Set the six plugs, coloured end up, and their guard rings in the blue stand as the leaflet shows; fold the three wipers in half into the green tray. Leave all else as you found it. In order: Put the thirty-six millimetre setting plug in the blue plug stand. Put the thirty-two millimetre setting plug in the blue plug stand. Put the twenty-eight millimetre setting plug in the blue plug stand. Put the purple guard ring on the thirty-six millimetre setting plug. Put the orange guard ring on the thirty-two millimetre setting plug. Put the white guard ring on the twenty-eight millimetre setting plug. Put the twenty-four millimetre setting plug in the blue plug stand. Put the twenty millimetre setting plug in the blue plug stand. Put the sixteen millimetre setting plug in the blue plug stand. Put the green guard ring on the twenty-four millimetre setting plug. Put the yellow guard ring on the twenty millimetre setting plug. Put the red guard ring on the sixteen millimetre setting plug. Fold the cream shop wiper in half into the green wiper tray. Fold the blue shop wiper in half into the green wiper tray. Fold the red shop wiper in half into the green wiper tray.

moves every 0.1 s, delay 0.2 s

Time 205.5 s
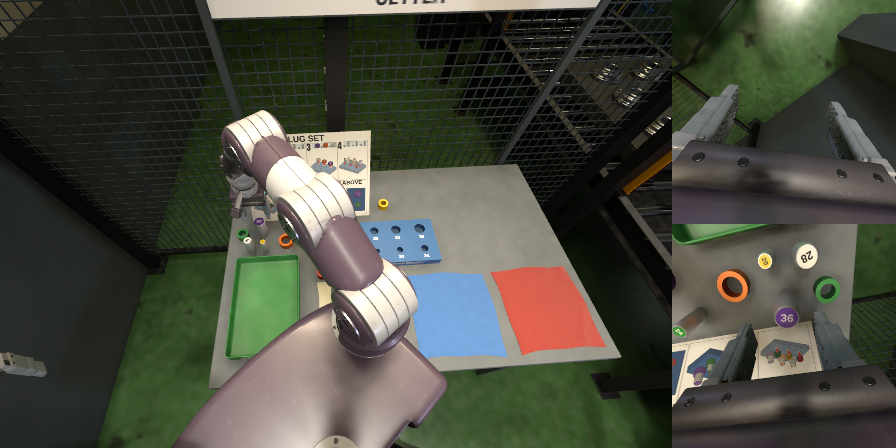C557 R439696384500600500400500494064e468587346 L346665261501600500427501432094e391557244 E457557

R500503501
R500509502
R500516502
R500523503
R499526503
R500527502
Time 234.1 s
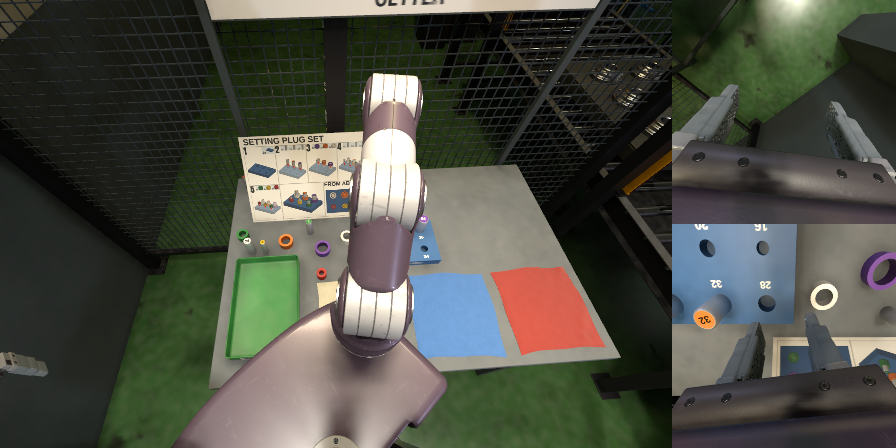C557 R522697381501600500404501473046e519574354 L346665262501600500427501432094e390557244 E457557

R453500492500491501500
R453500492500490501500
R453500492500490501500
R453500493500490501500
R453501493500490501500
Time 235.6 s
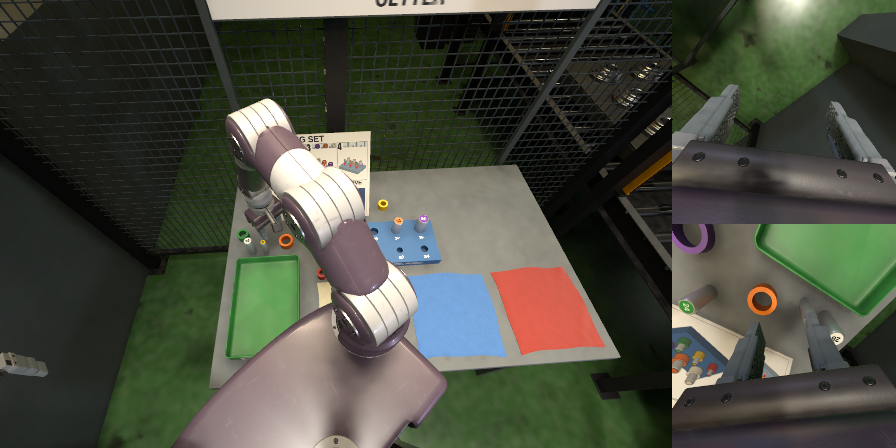C557 R447699370501600500431501428046e469581342 L346665262501600500427501432094e391557244 E457557

R464500494500492501500
R475500496500494501500
R488499498
hold
hold
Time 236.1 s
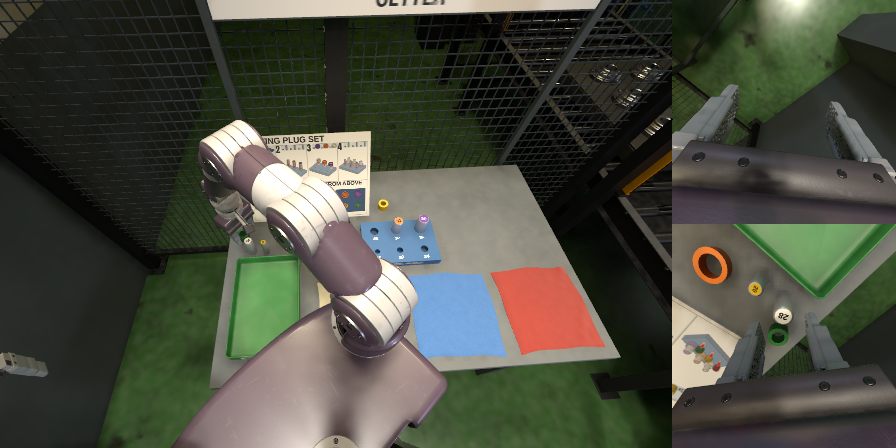C557 R430699368501600500440501420046e461586338 L346665261501600500427501432094e391557244 E457557

hold
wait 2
R501500501
R502500501
hold
hold
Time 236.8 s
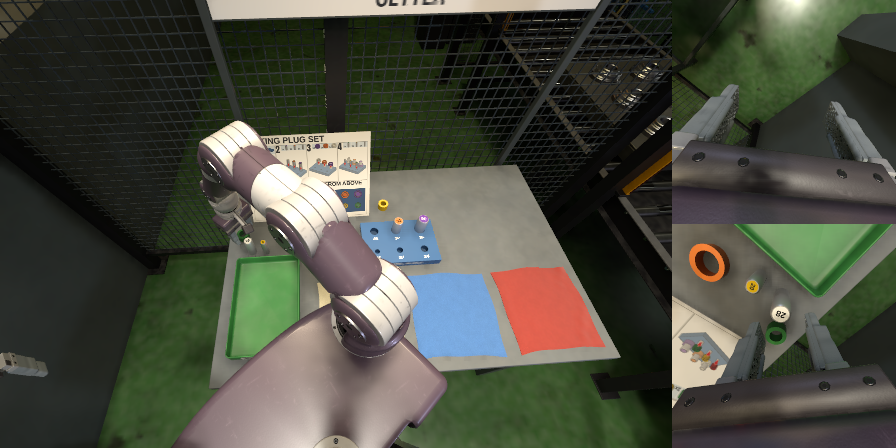C557 R430699368501600500440500420046e461586338 L346665262501600500427501432094e391557244 E457557

hold
R501505500
R502512500
R503519501
R503524501500500501500
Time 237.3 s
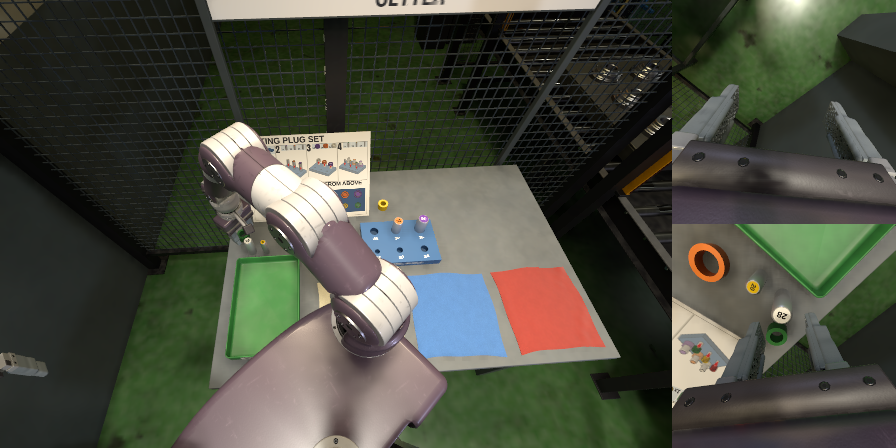C557 R430702369501600500440500420046e461588339 L346665262501600500427501432094e391557244 E457557

R502526500
R502524500
R501519499
R501513499
R501506500
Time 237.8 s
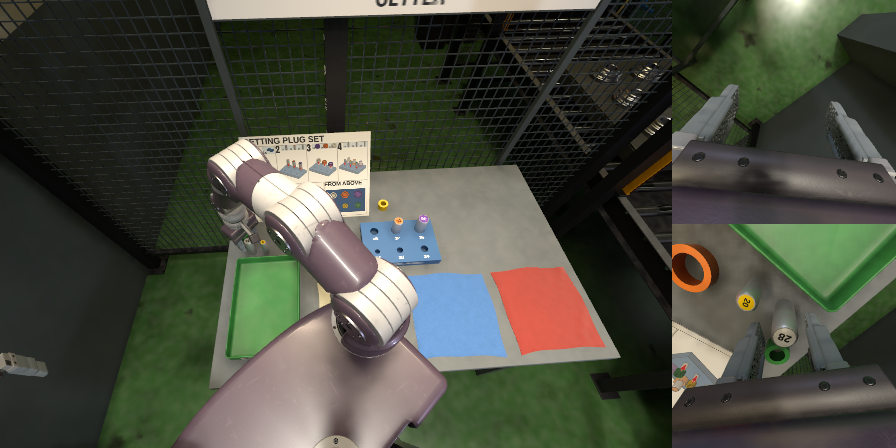C557 R431715369500600500440500420046e459599341 L346665261501600500427501432094e391557244 E457557

R501501500
hold
hold
R501499500500500500460
R501499500500500500460
R501499500500500500466
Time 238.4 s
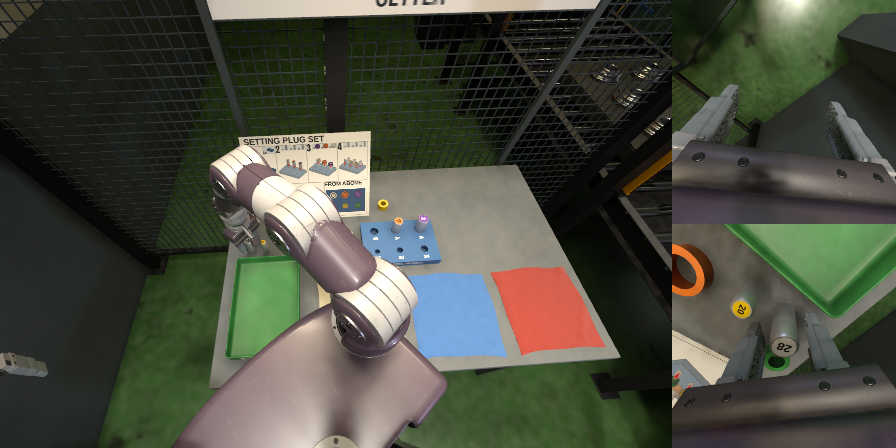C557 R431716369500600500440500420046e459601341 L346665261501600500427501432094e391557244 E457557

hold
hold
hold
R501488499
R501476499
R501462500
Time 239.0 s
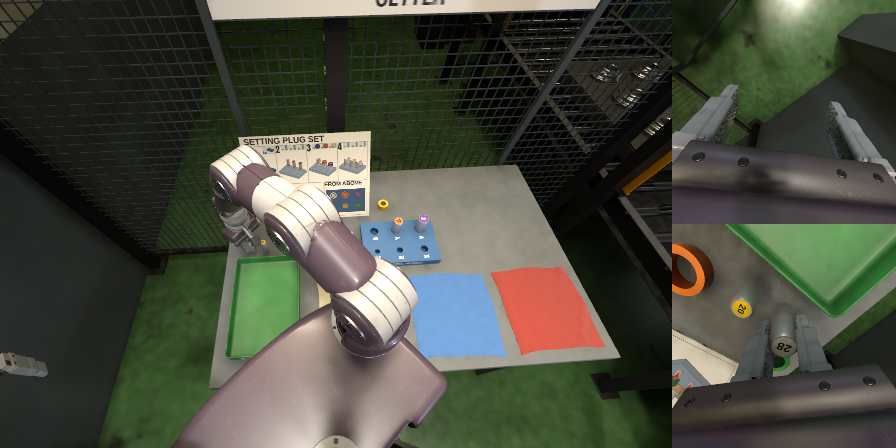C557 R431715368500600500440500420027e459599340 L346665261501600500427501432094e391557244 E457557

R502454499
R505452500
R509458501500501500500
R518468502500504500500
R528478504499508500500
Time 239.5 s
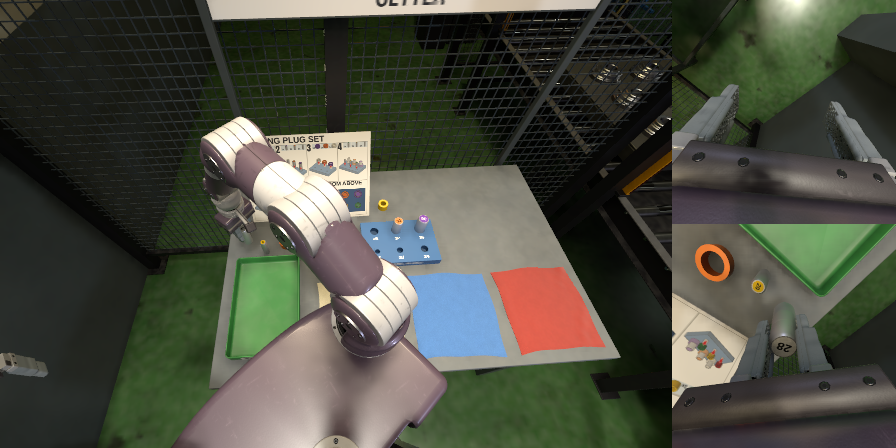C557 R433694369499600501440500420027e464581338 L346665261501600500427501432094e391557244 E457557

R538489506499510500500
R545496507500511499500
R548499507500512499500
R548499508500512500500
R549500507500512500500
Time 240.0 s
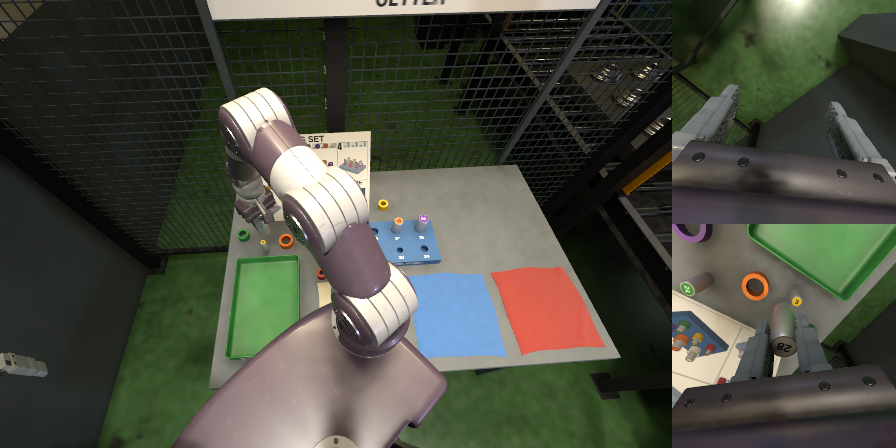C557 R452688372500600500426500432027e475572341 L346665261501600500427501432094e391557244 E457557

R549500507500512499500
R549500507500512499500
R549500507500512499500
R549500507500511499500
R549500507500511500500
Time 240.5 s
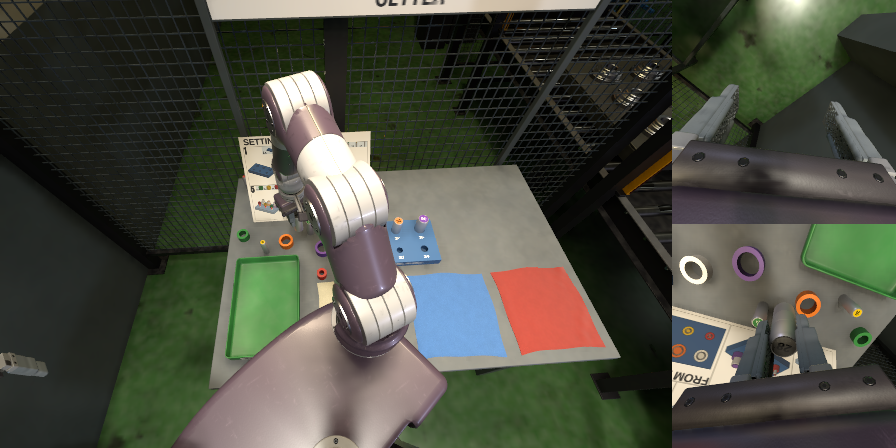C557 R478689376499600500413500450027e490569346 L346665261501600500427501432094e391557244 E457557

R549500507500512500500
R548500507500512499500
R548500507500512499500
R549500507500512499500
R549500507501512499500
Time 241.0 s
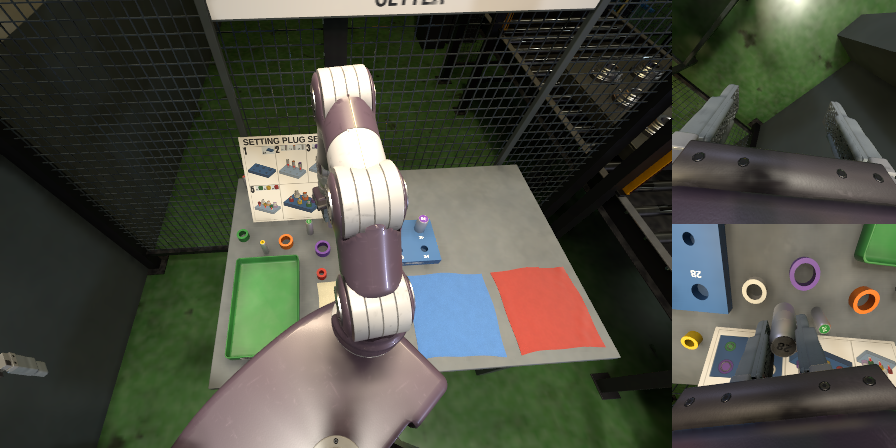C557 R503690379499600500405499470027e507569350 L346665261501600500427501432094e390557244 E457557

R548500507501512499500
R547502506500512500500
R543506506500511500500
R534518504500507499500
R523527502500504499500
